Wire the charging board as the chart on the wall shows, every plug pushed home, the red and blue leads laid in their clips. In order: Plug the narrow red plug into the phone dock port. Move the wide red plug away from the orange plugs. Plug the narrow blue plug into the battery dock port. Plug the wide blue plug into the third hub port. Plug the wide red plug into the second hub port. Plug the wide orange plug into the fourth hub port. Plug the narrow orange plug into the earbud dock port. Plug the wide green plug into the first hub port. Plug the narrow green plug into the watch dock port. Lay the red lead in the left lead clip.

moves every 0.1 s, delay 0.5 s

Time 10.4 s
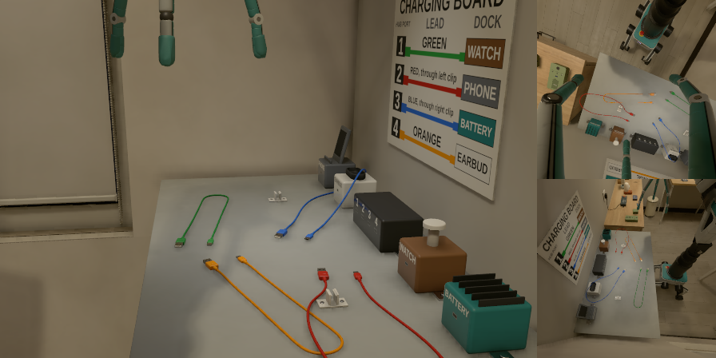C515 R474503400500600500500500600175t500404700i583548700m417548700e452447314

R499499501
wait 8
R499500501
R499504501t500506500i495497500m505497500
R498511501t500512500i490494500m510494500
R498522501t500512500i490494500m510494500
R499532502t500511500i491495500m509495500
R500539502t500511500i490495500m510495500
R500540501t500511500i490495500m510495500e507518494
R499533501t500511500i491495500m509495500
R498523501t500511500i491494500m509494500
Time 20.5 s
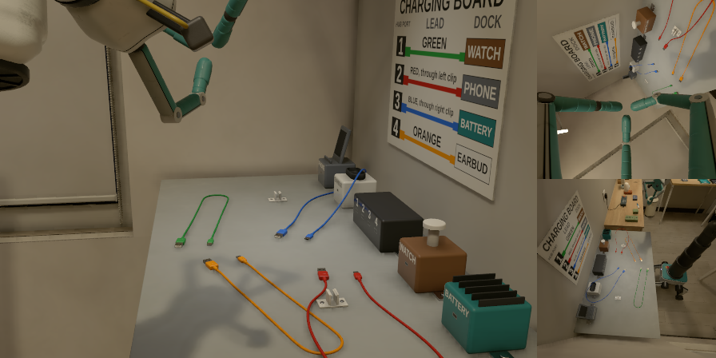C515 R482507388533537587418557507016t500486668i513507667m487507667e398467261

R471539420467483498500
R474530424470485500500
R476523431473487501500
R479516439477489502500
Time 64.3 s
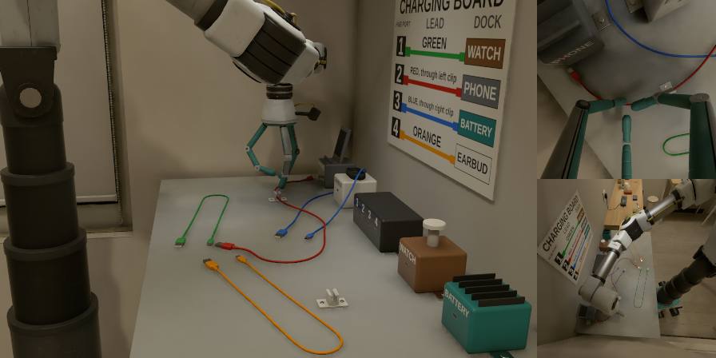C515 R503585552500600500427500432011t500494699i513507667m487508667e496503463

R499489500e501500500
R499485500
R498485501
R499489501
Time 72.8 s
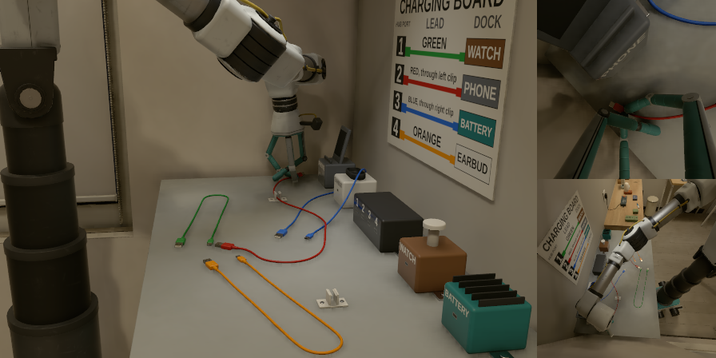C515 R515592574514598512411517457032t500553654i506499664m492500664e489503479

hold
Rm502501501
Rm501500500
hold
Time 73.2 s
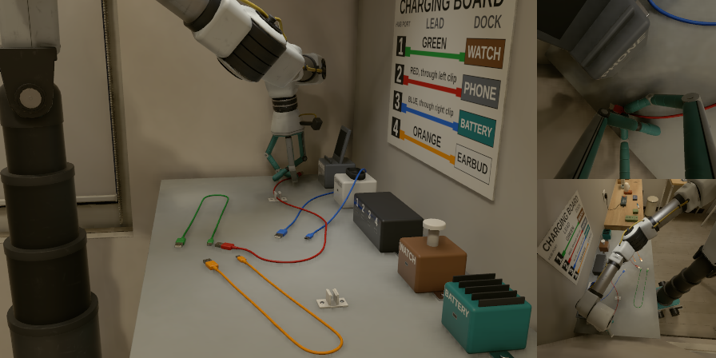C515 R515592574514598512411517457033t500553654i506500664m491501665e489503479

hold
hold
Ri499500500
hold
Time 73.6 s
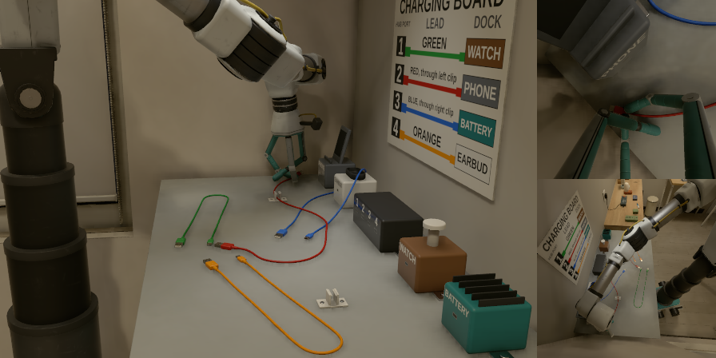C515 R515592574514598512411517457033t500553654i506500664m491502666e489503479

hold
hold
hold
hold
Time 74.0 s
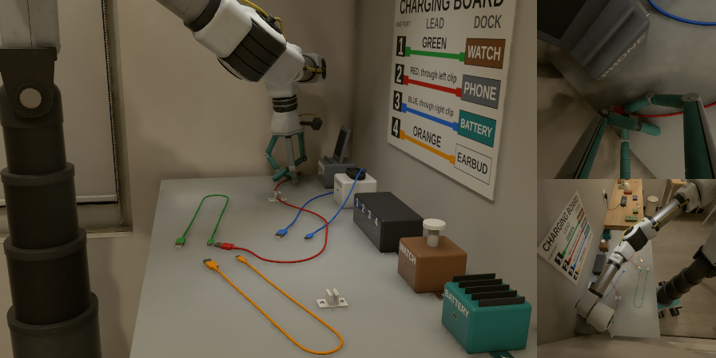C515 R515592574514598512411517457033t500553654i506499664m491502666e489503479

hold
Ri489498504m510497504
hold
Ri490498501
Ri489499496m510497497
hold
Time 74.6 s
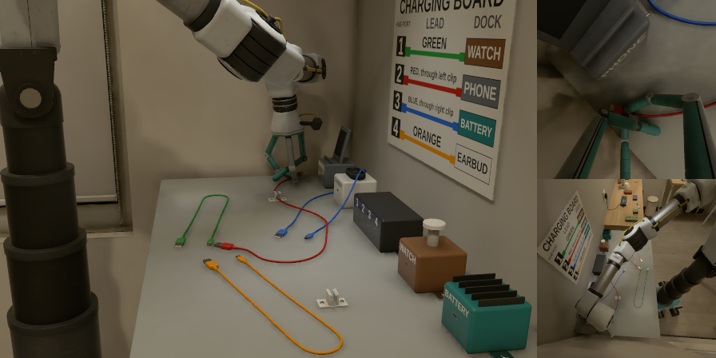C515 R515592574514598512411517457033t500553654i506500665m491502666e489503479

R500501500500500500500
hold
hold
hold
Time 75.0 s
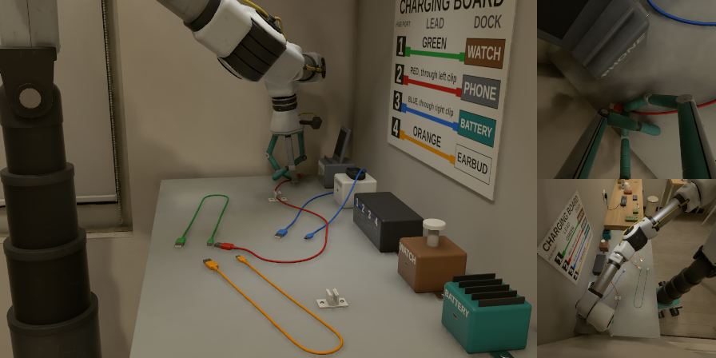C515 R515592574514598512411518457031t500553654i505498672m492501673e489503479

R499499500
R499496500
R499491499
R499486498499502500500
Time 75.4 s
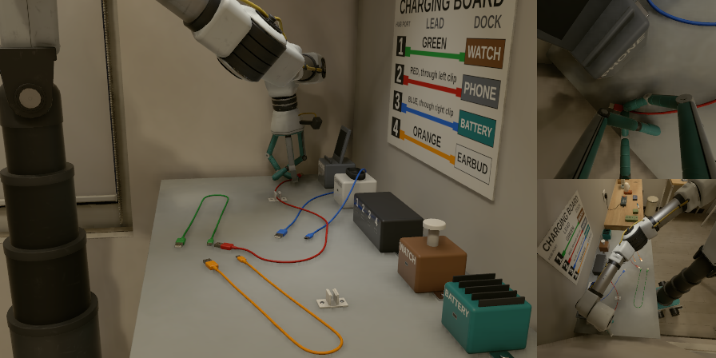C515 R515592574514598512411518457031t500553654i505498671m493501672e489503479

R498485493497506501500
R497487488494511502500
R497491483492515503500
R496494480491517503500
